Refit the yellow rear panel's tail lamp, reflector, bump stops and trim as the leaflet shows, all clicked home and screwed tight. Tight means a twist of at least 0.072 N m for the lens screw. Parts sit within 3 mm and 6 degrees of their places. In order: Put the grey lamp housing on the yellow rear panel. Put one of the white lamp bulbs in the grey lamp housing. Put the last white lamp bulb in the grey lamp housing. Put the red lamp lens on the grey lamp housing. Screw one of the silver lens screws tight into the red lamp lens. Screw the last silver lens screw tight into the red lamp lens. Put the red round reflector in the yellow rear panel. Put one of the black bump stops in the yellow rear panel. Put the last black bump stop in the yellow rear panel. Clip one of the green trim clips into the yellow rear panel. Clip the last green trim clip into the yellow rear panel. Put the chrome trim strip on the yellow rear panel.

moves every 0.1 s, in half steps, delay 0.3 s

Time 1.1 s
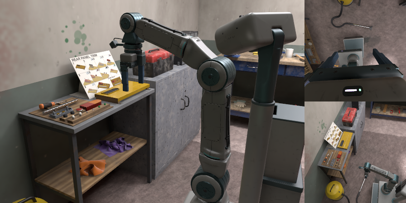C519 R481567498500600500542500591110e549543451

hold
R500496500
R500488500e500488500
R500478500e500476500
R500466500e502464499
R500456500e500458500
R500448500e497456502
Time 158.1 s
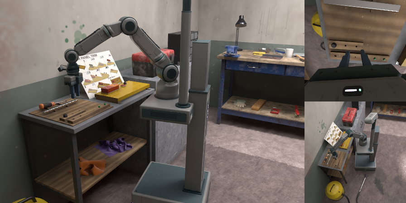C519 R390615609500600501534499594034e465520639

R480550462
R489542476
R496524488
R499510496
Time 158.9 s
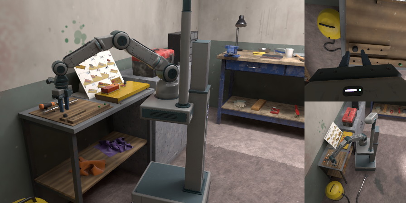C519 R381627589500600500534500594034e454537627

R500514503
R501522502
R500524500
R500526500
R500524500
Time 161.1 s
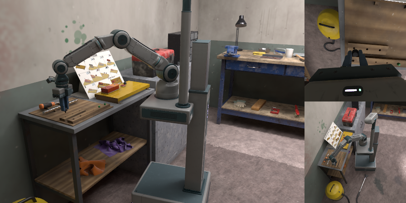C519 R382624591500600500534500594021e456534629

R544480588
R546494594
R547498598
R548500600
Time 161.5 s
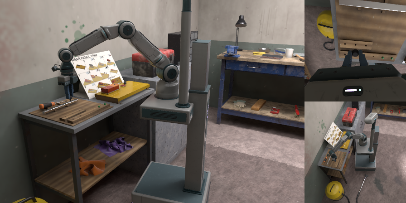C519 R387612603500600500534500594021e463522637

R548500600
R547500598
R547500598
R547500598
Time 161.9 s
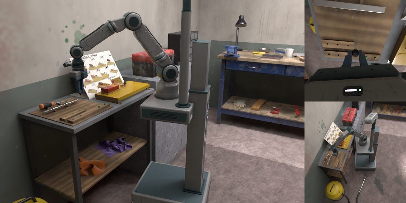C519 R398611627500600500534500594021e474510650

R548500597499500498500
R548500597
R547500598
R547498598
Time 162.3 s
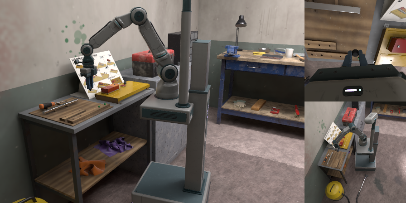C519 R406611645500600500534500594021e481505656

R547498598
R547500598
R547500598
R548500597
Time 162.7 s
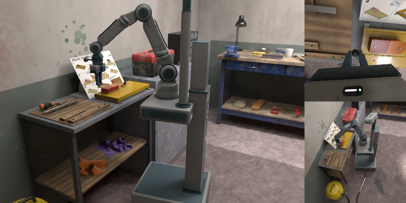C519 R416611666500600499534500594021e489501664

R548500597
R547500598
R547500598
R547500598
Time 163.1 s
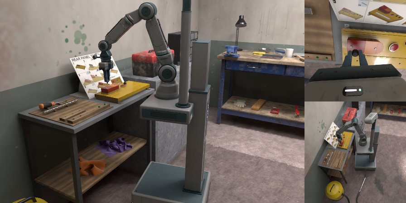C519 R427611690500600500534500594021e495499670

R547500598
R547500598500498500500
R547500598
R547500598
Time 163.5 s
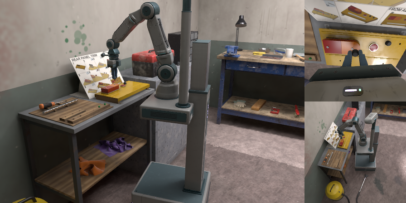C519 R436611709500600500534500594021e497499674

R547500598
R543506593
R541514587
R533530571
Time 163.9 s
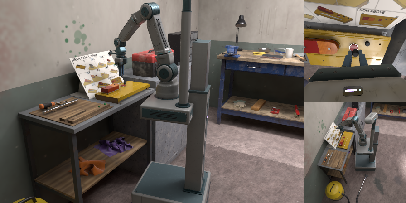C519 R447611732500600499533500594021e496500683

R525542554501500502500
R516540533
R509530518
R503516508
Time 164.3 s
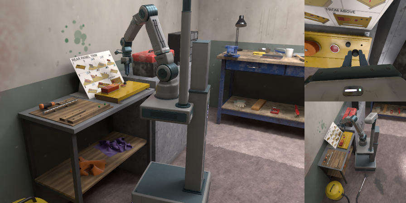C519 R454615749500600499533500594021e492504692

hold
hold
hold
R500512497
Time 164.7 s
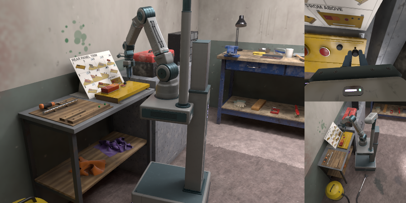C519 R456621753500600500533500594021e491505695

R503522498
R502522499
R500514500
R500516500
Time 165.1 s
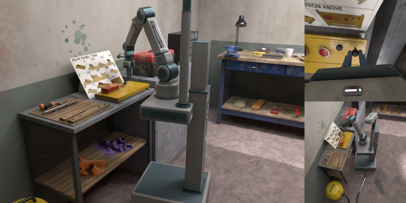C519 R456622753500600500533500594021e490506695

R500522500e484508505
R500524500
R499524498
R502520499
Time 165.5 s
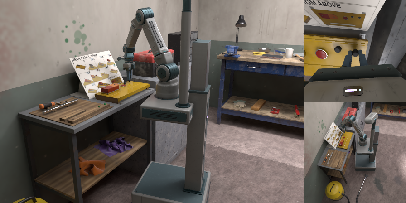C519 R457627753500600500533500594021e488508697

R500518500
R500520500
R500522500
hold
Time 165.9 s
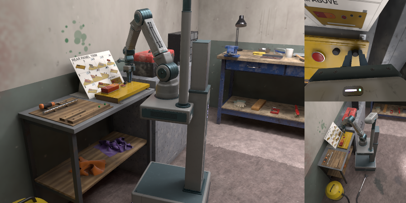C519 R456630753500600501533499594021e486509698

hold
R500508500
R500498500
R500494500
hold
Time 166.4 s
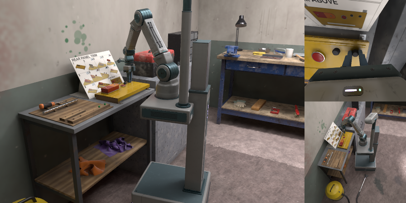C519 R456630753499600500533500594021e486509698

hold
R500494500500500500510
hold
hold
hold
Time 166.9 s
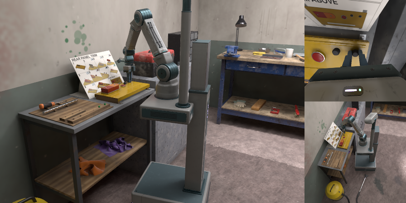C519 R456630753500600500533500594021e486509698

R500492500
R502476499
R500466497
R499464493
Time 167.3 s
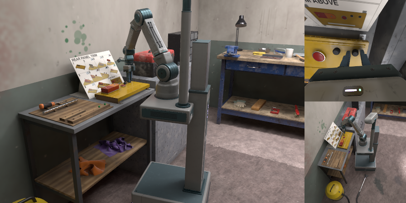C519 R456629753500600500533500594031e486508698

R496464478
R488458456500498500500
R481460434500496500500
R476474412499496498500
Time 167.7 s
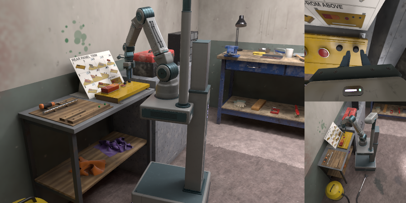C519 R456622752500600500533500594031e489506694

R472490400499496498492
R470498394500496500500
R472500393500496500500
R472500393500496500500
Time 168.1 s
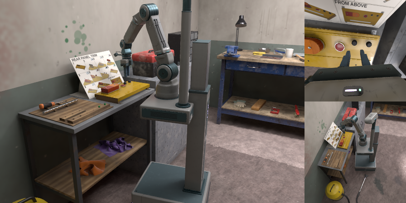C519 R452615736500600500531500595030e495501685

R472500393499496498500
R470500391497496500500
R470500391498496501500
R470500394500496500500
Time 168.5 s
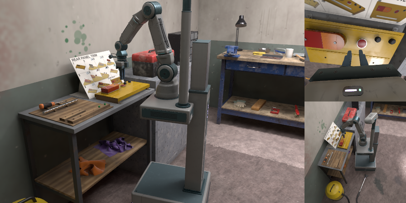C519 R445615710500600501528499596023e501498674

R470500394500494500500
R469500392
R470500391498496501500
R472500393500496500500
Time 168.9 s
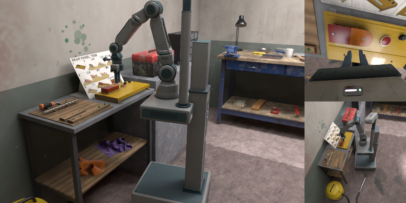C519 R439615687500600501525499597023e502497669

R470500394499496498500
R470500394497496500500
R471506398498496501500
R474518409500496500500
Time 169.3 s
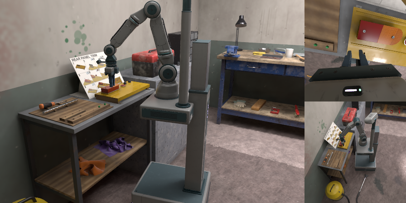C519 R433615664500600501522499598023e499497664

R479536425500496500500
R483552442498496501500
R490554462
R493542478498498501500
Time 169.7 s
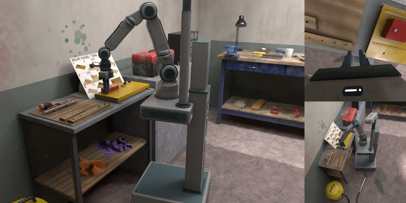C519 R429618646500600500520500598023e494499660

R496526488
R498510494
R502502499500500500500
hold
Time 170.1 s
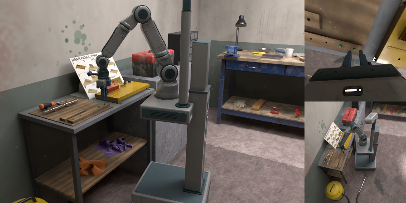C519 R427628638500600500518500598023e483504655

hold
R498498501
R500500500
R500506500
R502514499
R502518499
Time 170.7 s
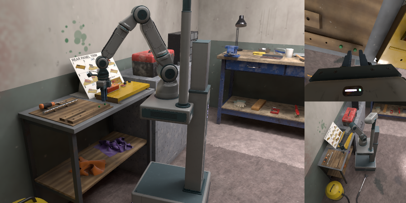C519 R427629638500600500518500598023e483504655

R502518499
R500518500
R500518500
R500514500
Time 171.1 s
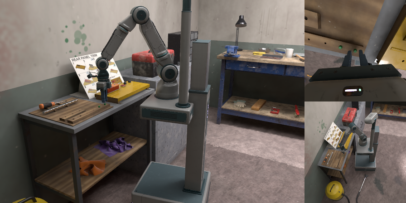C519 R427631638500600500518500598023e482505654

hold
hold
R501500502500500500477
hold
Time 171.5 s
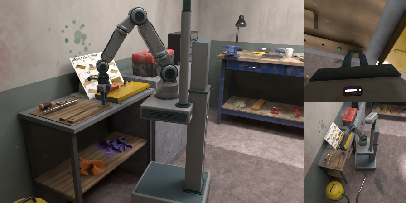C519 R427635638500600500518500598023e479506654

hold
hold
R500496500
R500480500
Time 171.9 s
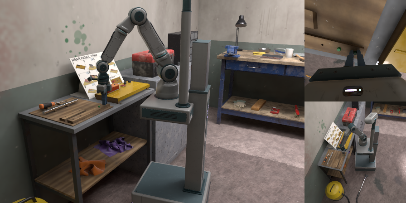C519 R427635638500600500518500598010e479506654

R500464500
R501464502
R502470506
R508468517
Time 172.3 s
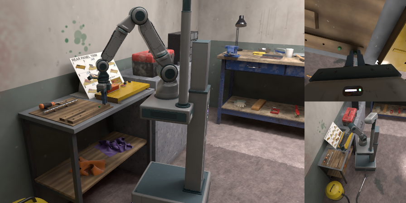C519 R427631638500600500518500598010e482505654

R516460530
R530466551
R538478567500498500500
R545490577
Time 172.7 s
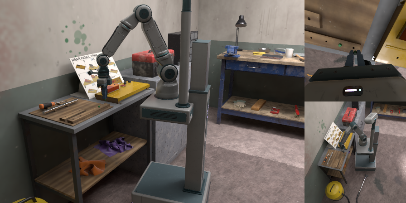C519 R429623641500600500518500598010e489501657

R546496581
R547500583
R546502581
R544504575
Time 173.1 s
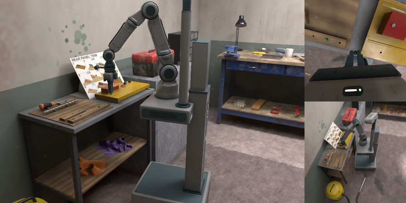C519 R436620655500600499517501599010e496498661

R538508567
R528512549
R516512530
R507508512
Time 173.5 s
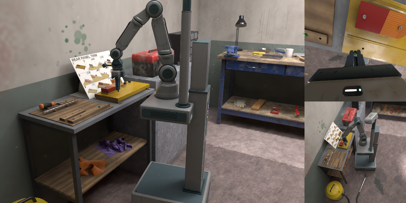C519 R445621672500600499517501599010e503496666

R502502503
hold
R500498500500498500500
hold
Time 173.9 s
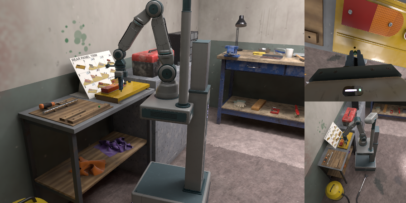C519 R448623677500600500517500599010e504496667

hold
R492512503
R488522504
R490522503
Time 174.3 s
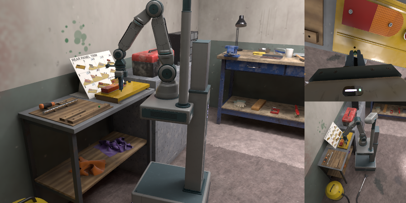C519 R448623677500600500516500599010e504496667

R497516500
R500518500
R500522500
R500530500
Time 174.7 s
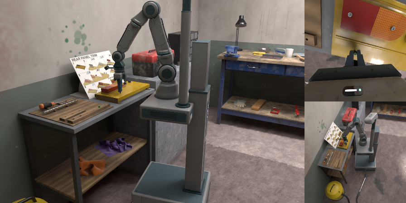C519 R447627678500600500516500599010e499498668

R500536500
R498532501
R498524501
R498520501
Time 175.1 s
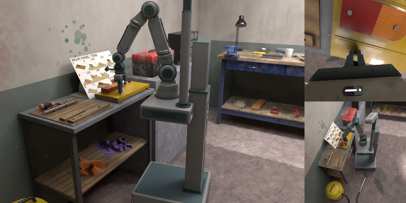C519 R447630678500600500516500599012e496498668

hold
hold
R498506501
R500498500
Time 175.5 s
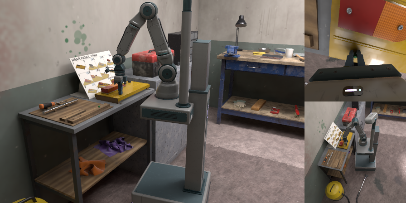C519 R447631677500600500516500599011e495499668

R500496500
hold
hold
hold
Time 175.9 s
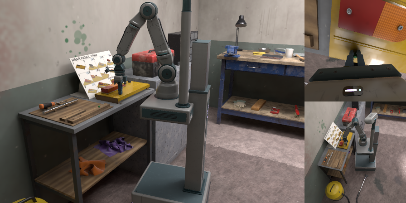C519 R447631678500600500516500599011e495499668

R500496500
R500492500
R500488500
R500486500
R500488500
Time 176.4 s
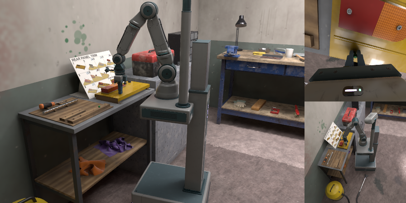C519 R447630677500600500516500599011e497498668

R500492500
hold
hold
hold
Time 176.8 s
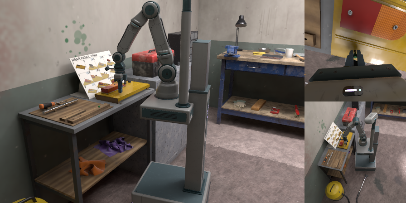C519 R447627677500600500516500599011e499498668

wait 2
R500504500
R500510500
R500518500
R500522500
R500522500
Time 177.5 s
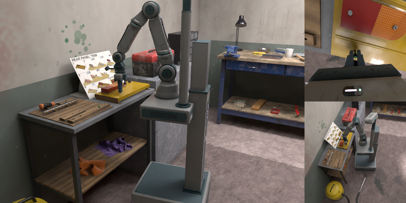C519 R447628677500600500516500599011e499498668

R501520502
R500520500
R500524500
hold
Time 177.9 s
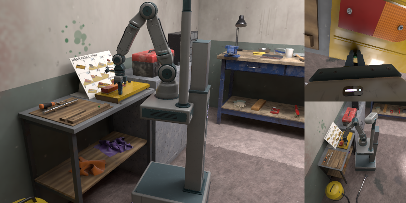C519 R447631677500600500516500599011e495499668

hold
R500510500
R500498500
R502496499
R502496499
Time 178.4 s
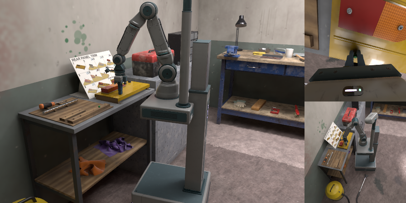C519 R447631677500600500516500599011e495499668

hold
hold
hold
hold
hold
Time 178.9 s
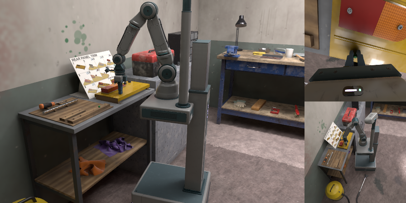C519 R447630677500600500516500599011e496499668

R500502500500500500510
hold
hold
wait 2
R500496500
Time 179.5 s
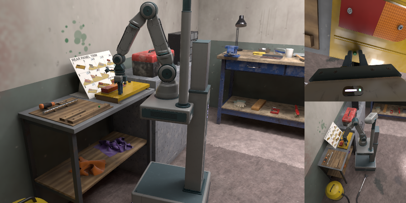C519 R447631677500600500516500599021e496499668

R500492500
R501488502
R501484502
R498486501
R498490501
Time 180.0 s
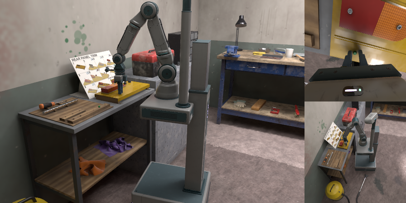C519 R447630677500600500516500599021e497498668

R500496500
R500498500
hold
hold
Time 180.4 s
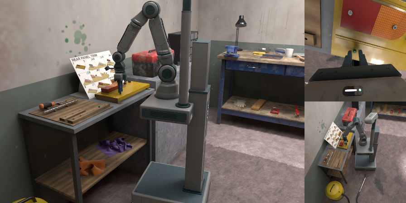C519 R447627677500600500516500599021e499497668

R500500500500500500479
hold
hold
hold
R500502500
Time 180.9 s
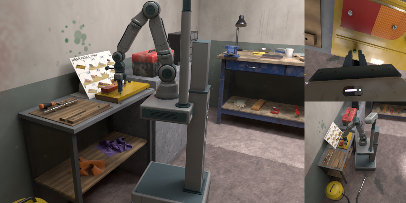C519 R447627677500600500516500599003e499497668

R500506500
R500512500
R500516500
R500516500
R500520500
